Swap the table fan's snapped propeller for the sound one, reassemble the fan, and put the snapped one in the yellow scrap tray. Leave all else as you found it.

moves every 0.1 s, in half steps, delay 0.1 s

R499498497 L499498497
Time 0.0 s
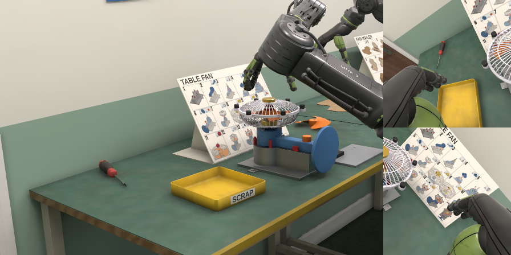C514 R608565693500600500410500543096t515488623i521606624m504606625r487607622l472604602e695555681 L550566609500600499590500457096t515512623i521394624m504394625r487393622l472396602e547531526

Lm500502500
Li498500500m500519499r500511501l500502501
Li496500500m500544485r500542494l502524507
Li495500500m501556462r502564467l506554496
Lm502542456r503552448l507562468
Li498500500m502518468r502524453l504538454
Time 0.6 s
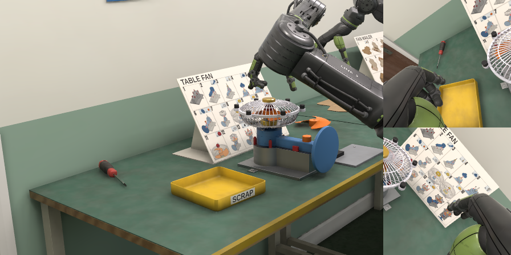C514 R608565693500600500410500543096t515488623i521606624m504606625r487607622l472604602e695555681 L550566609500600499590500457074t515512623i516395624m505452592r489457592l477449598e547531526

Ll502512463
Lm501501494l500499483
Lm500500495r500500498
Rm500498500 Lr500500499
Ri498500500m500481499r500489501l500498501
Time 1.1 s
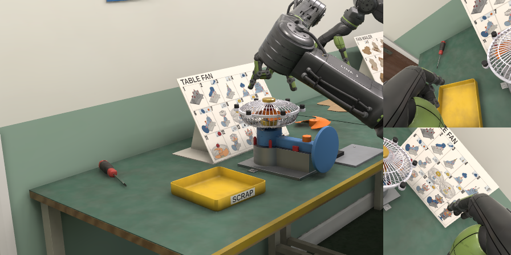C514 R608565693500600500410500543096t515488623i521606624m504606625r487607622l472604602e695555681 L550566609500600499590500457073t515512623i516395624m506456574r490460567l478461560e547531526

Ri496500500m500456485r500458494l502476507 Ll501500499
Ri495500500m502444462r502436467l506446496
Rm502458456r503448447l507438468
Ri498500500m502481468r502475456l504462454
Rr501496479l502488462
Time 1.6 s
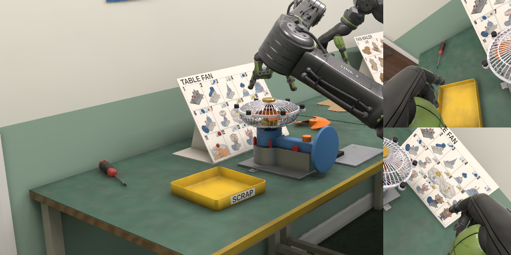C514 R608565693500600500410500543071t515488623i516604624m506544582r490539575l478538577e695555681 L550566609500600499590500457073t515512623i516395624m506456574r490460567l479461560e547531526

Rm500499494l500500484
Rm500500495r500501495l501500495
R501492498l500500498 L501494498
R501482498r500500498e500488500 L501484498e501484503
R499468497r500500499e499474502 L500470496e499468502
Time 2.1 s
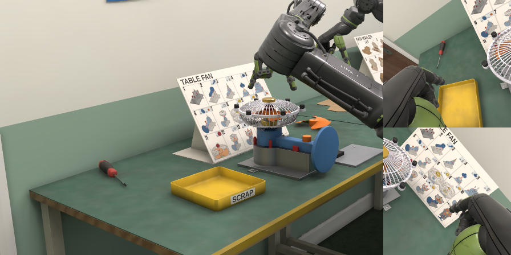C514 R608563693500600500410500543071t515488623i516605624m506543574r490540567l479539560e695553681 L551564609500600499590500457073t515512623i516395624m506456574r490460567l479461560e547529526

R499456497e499460502 L499456497e500458500
R499448497r500501499e502450497 L499448497e503456502
R499448497e500450496 L501448498e503456502
R499454497e500458500 L501456498e501458503
R501456498e499462502 L499458497e499458502
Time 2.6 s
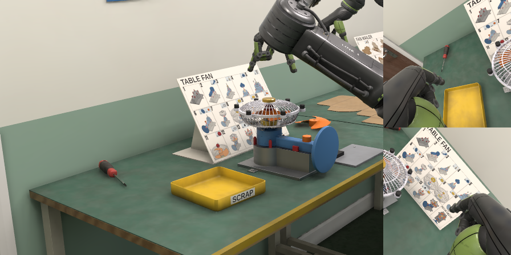C514 R608550693500600500410500543071t515488623i516605624m506543574r490540566l478539560e695540681 L551551609500600499590500457073t515512623i516395624m506456574r490460567l479461560e547517526

R501454498e500460500 L499456497e500458500
R499458497e500462500 L499458497e502460501
R500462496e499466502 L502462497e501462503
R500460496e499466502 L502462497e499462502
R501456498e500462500 L501458498e499460502
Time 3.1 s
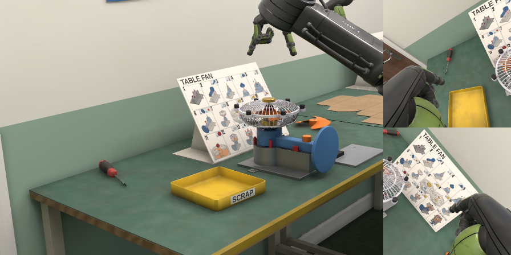C514 R608539693500600500410500543071t515488623i516605624m506543574r490540566l478539560e695529681 L550540609500600499590500457073t515512623i516395624m506456574r490460567l479461560e547506526

R501464498e501468503 L499464497e499460502
R500476496e499484506 L500476496e497468501
hold
hold
hold
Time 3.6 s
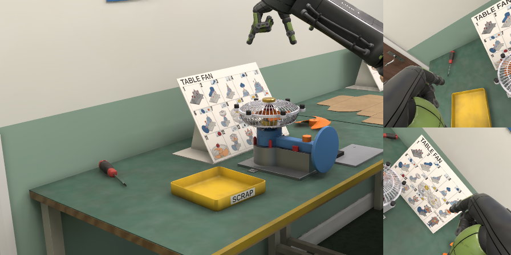C514 R607535693500600500410500543071t515488623i516605624m506543574r490540566l478539560e695525682 L550536609500600499590500457073t515512623i516395624m506456574r490460567l479461560e547500526

hold
hold
hold
R501500498
R500506496500498500500e501510503
R500514493500496500500e503514502
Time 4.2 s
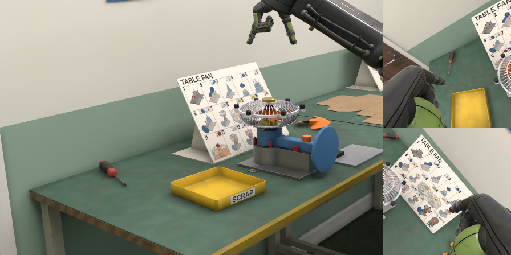C514 R608535693500600500410500543071t515488623i516605624m506543574r490540566l478539560e695525682 L550535609500600499590500457073t515512623i516395624m506456574r490460567l479461560e547500526

R499522490500492500500e505522503
R498530487497490501500e504528505
R494534482497488501500e501528505
R489536475497486501500e496528507
R486538468498482499500e495532509
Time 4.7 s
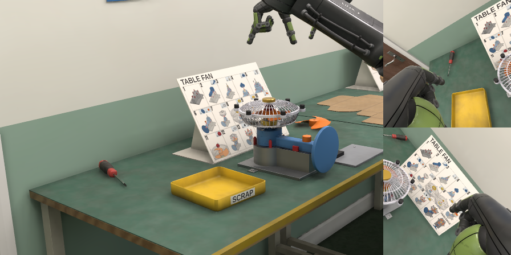C514 R606543690499600498406500535071t515488623i516605624m506543574r490540566l478539560e696532683 L550535609500600499590500457073t515512623i516395624m506456574r490460567l479461560e547500526

R482540464500480500500e489532510
R477536460500478500500e487526511
R478532456500478500500e486522512
R479530454502478501500e484520511
R479524457502480501500
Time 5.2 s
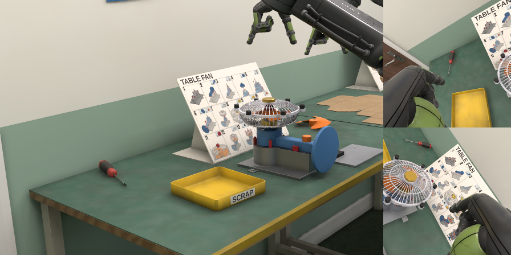C514 R601554680500600498401500516071t515488623i516605624m506543574r490540566l478539560e692540686 L550535609500600499590500457073t515512623i516395624m506456574r490460567l479461560e547500526

R483518462502482501500
R486514468503484499500
R491510476503488499500e491502504
R496504484
R500498493500498500500
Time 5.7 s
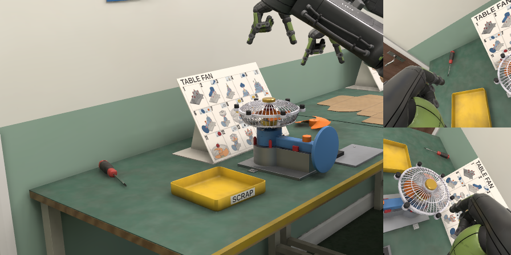C514 R597559672500600500400500501071t515488623i516605624m506543574r490540566l478539560e688542687 L550535609500600499590500457073t515512623i516395624m506456574r490460567l479461560e547500526

R500498496
hold
hold
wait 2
R501494494
hold
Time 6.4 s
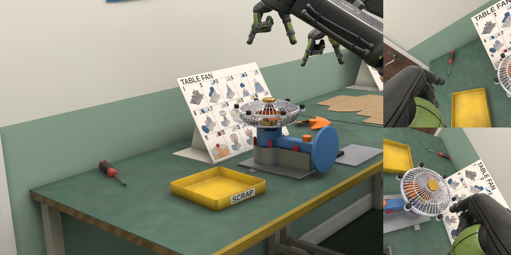C514 R597559671500600500400500501071t515488623i516605624m506543574r490540566l478539560e687542688 L550535609500600499590500457073t515512623i516395624m506456574r490460567l479461560e547500526

hold
hold
B501498494
B502494479
B503489462
B504484448
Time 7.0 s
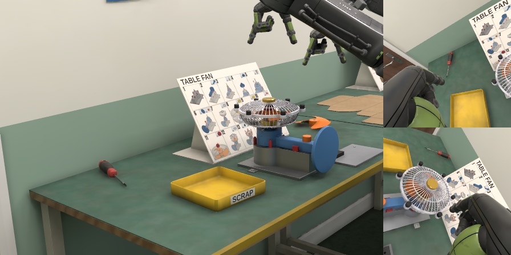C514 R602558674501600500400501505071t515488623i516605624m506543574r490540566l478539560e695542687 L552535614500600499588500453073t515512623i516395624m506456574r490460567l479461560e545500535

B505481440
R504498500 B505481437
B504483442
B503486452
B502490468
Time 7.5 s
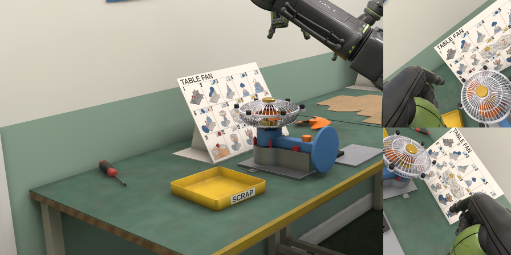C514 R631559692500600500404500527071t515488623i516605624m506543574r490540566l478539560e724542683 L570535644499600499576500435073t515512623i516395624m506456574r490460567l479461560e545500566

B501495485
hold
hold
hold
hold
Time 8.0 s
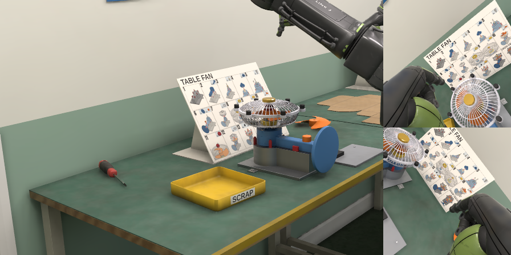C514 R636558693500600500405500530071t515488623i516605624m506543574r490540566l478539560e727543682 L573535648500600499573500432073t515512623i516395624m506456574r490460567l479461560e545500570

hold
R480502495502488501500t500510501i500490501 L495516490500490500500t500490501i500510501
R452504490501476503500t500506502i500494502 L484536481500478500500t500488501i500511501
R424510487501462503500t500526504i500475504m500500498r500500497l501501498 L476564478501470498500t500487501i500513500
R403516486501450505500t500505501i500496501m501500500r500500499l501500500 L477588477501462498500t500490497i499513490
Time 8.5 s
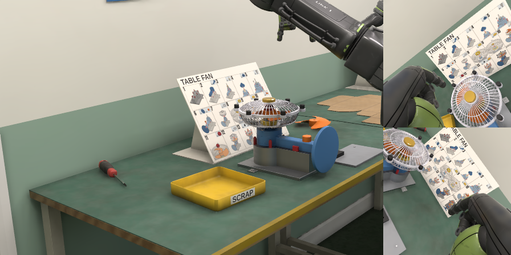C514 R630559692499600500402499519061t515494625i515599626m506543574r490540566l478539560e716550689 L572541646499600499580500440057t515502624i516405625m506456574r490460567l479461560e543502570

R391518483501444505500t501522501i501478501m500500499r500500498l500500499 L479602473500452500500t500489491i500514484e498522520
R392516481500444507500t502534495i503466494m500500497r500500497l500500498 L483602474500442500500t501487483i501512484e512504526
R394516478499446506500t500493498i500507498m500500501r500500501l500500501 L486602473500436500500t501491485i502510491e515510537
R393516475499448506500t500498499i499504499m500500501r500500501l500500501 L487602471500434500500t501490490i501504497e510530546
R390520473500448504500t499473499i498528499m500500503r500500502 L486602473500436500500t499496497i500504500
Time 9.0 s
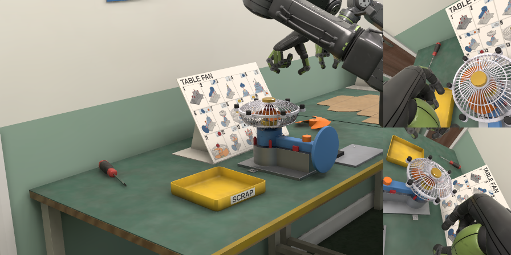C514 R600565687495600497406494467026t516518626i517575627m506543572r490540564l479539558e681562697 L566569639500600500599500488030t517485608i517425608m506456574r490460567l479461560e544508578

R391522471500448504500r500500501 L485590475500442500500t500495499
R394526463499444506500r500500501 L489568479500456500500t499498499i500503499r500500499
R401530454496440507500i500504500 L495544485500470500500t501490497i502510496m500501498r500500497l500500498
R412534449496440507500t500499500 L498520492500484500500t500499500i500503499m500501500r500500499l500501500
R423536449497444505500 L500504496t501494499i501506498m500500498r500499498l500500499
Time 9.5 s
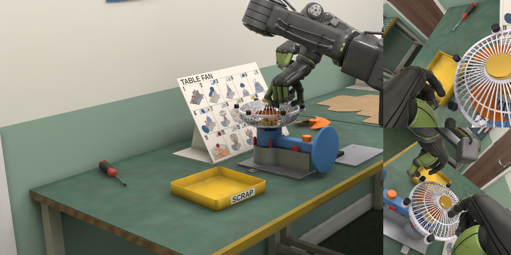C514 R571573677494599491437489423054t515499624i515594625m506543574r490540566l478539559e648564690 L563589634500600500596500529017t516476605i518433605m506456573r490460565l479461559e544518584

R443528459498458503500 Lt500504501i499494502m500500501r500499501l500500501
R464516471498472503500 Lt500503501
R485506486501486503500 Lm500500502
Lr500500501
hold
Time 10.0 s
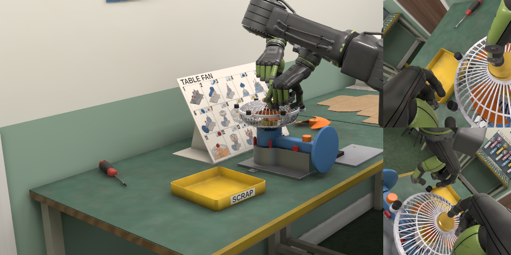C514 R560579669495599487462486409054t515499625i515594626m506543574r490540566l478539559e635562684 L563589634500600500595500530021t516478606i517428607m506457574r490459566l478461559e544518584

hold
R501498498500500500500
hold
L500498496
hold
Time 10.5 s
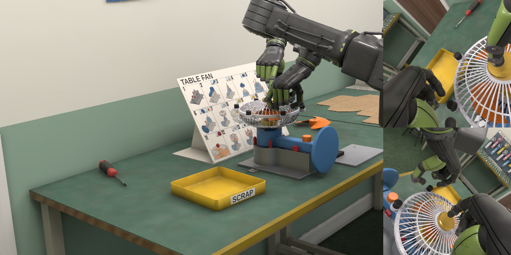C514 R560579670495599487462486409054t515499625i515594626m506543574r490540566l478539559e635562684 L563589634500600500595500530022t517478607i517428607m506457574r490460566l478461559e544518584

hold
hold
R498510503500502500500
R496522507500504500500
R499522506
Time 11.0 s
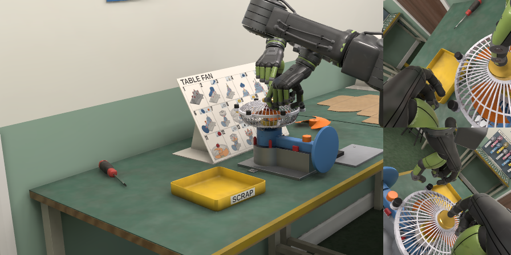C514 R559581671494599487461486409054t515499625i515594626m506543574r490540566l478539559e635563684 L563589634500600500595500530022t517478607i517428607m506457574r490460566l478461559e544518584

R501516505
R504516505
R502520504
Ri500495501
Ri500493501 L498498499
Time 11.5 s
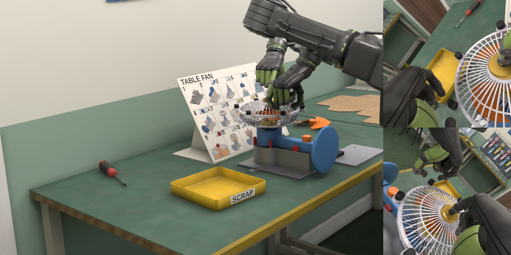C514 R560583672493599485461484409057t515499625i515600624m506543574r490540566l478539559e636564684 L564589634500600500595500530022t517478607i517428607m506457574r490460566l478461559e544518584

R499516497i500491501
Ri499490502
Ri499489502 L499500497t501495500i501505501
Ri499488502 L497510498500502500500
Ri500487502 L493520500500504500500
Ri500486502 L493520500500504500500t500498500i500505500
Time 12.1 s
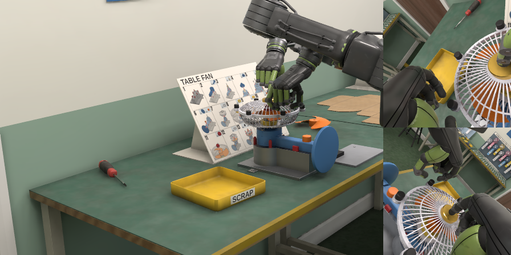C514 R560583672493598484461483409057t515499625i515599624m506543574r490540566l478539559e636564684 L563590634500600500596500529016t517475607i518432608m506457574r490460566l478461559e543519584

Ri500485502 L494514499t500499500i500505500
Ri500485502 L499508497t500498500i500506500
Ri500484502 L501502498t500497500i501506500
Ri500484502 Lt500496500i501506500
Ri500483502 Lt500496500i501506500
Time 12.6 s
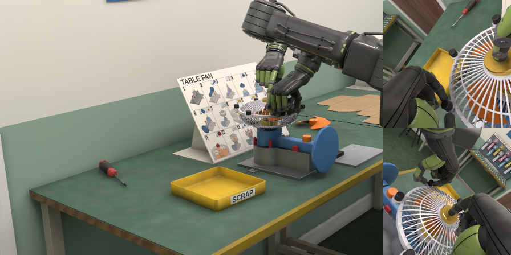C514 R560583672492598484461482409056t515499625i515598625m506543574r490540566l478539559e636564684 L562593634500600500596500528009t517471607i518439609m506457574r490460566l478461559e543520584

Lt500496500i500500499
Ri500483502 Lt500497500
Ri500483501 Lt501499498i501505497
Ri500482501 Lt501494495i502512494m500500497r500500498l501500498
Lt501488493i503518491r500500497
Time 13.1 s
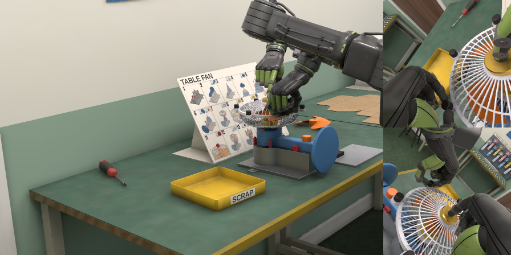C514 R559583671492598484461482409055t515499625i515596625m506543574r490540566l478539559e636564684 L562593634500600500596500528005t518468606i518441608m506457574r490460566l478461559e543520584

Ri500482501 Lt501484492i503517490m500500497l501500497
Lt502484491i504518489m500500497r500500497
L500498500m500500497r500500497l501500497
L500496500m500500497
Ri501482501 L500492500t502483490i504518488m500500497r500500497l500499498
